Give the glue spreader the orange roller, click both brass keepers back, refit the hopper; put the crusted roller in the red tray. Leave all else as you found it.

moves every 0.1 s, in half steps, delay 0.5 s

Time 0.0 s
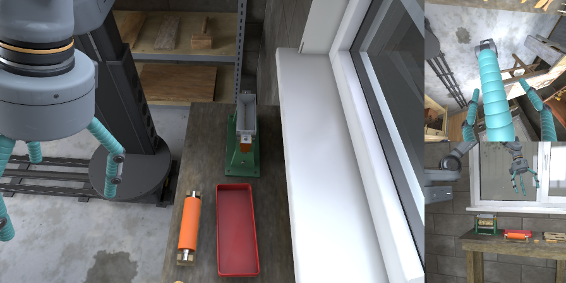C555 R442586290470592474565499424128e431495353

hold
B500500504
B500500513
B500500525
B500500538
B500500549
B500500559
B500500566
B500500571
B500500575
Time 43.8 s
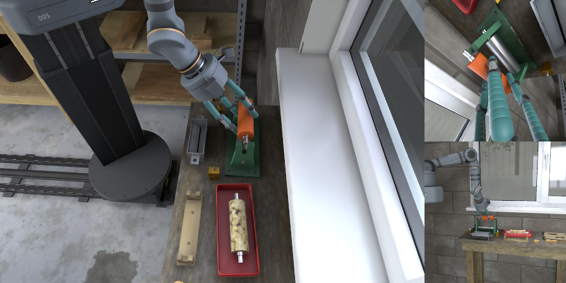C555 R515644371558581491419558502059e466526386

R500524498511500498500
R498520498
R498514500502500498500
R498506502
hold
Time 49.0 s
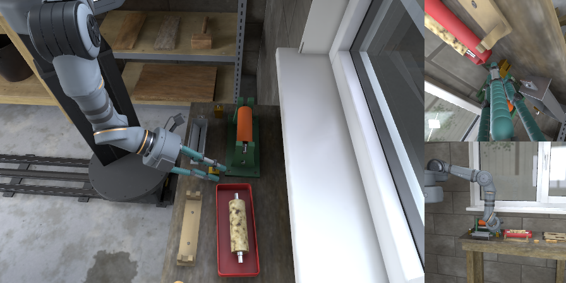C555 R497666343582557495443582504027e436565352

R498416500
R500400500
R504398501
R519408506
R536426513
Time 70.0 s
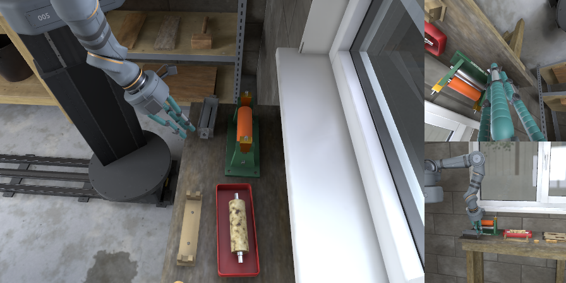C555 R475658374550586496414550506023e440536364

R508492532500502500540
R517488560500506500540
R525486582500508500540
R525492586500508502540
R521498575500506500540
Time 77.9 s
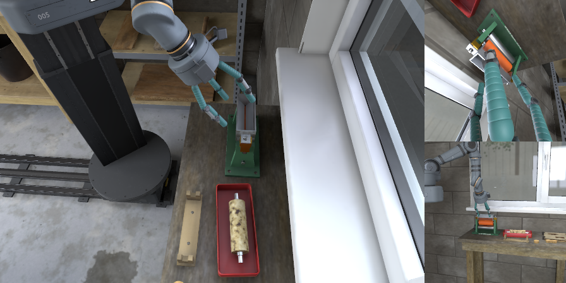C555 R507629372556583495417556506094e463511383

R494496501501500496500
hold
hold
hold
hold
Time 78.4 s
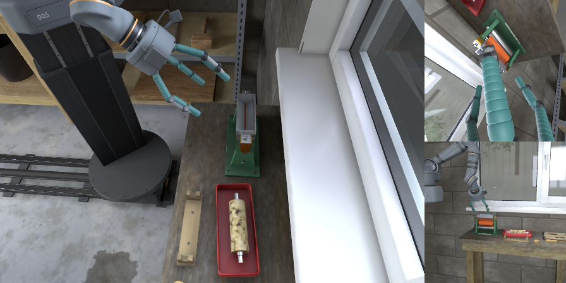C555 R492618373571570495430571506110e441507376

hold
hold
hold
hold
hold
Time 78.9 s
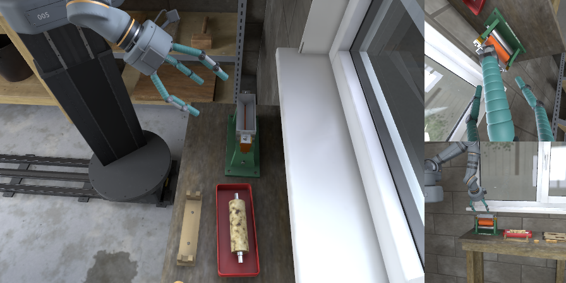C555 R492618373572569495431572506110e439508375

hold
hold
hold
hold
hold
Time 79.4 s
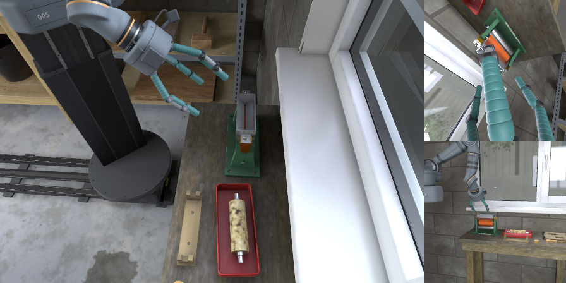C555 R492618373572569495431572506110e439508375

done
